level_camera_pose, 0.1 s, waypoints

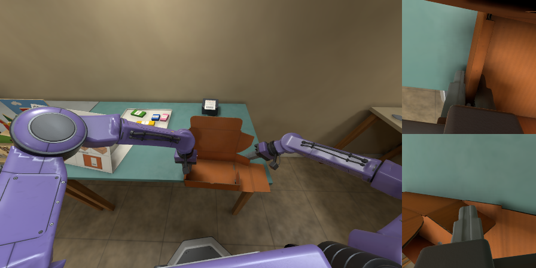R 240 586 391, -62 76 18, 77 64 -2, 0. L -66 594 336, 0 100 0, 100 0 -8, 14. Base. Camera 638, 0 72 69, 100 0 0
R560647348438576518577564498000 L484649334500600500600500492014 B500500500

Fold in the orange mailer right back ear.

R547646337481591538598521497000 L483649334500600500600500492008
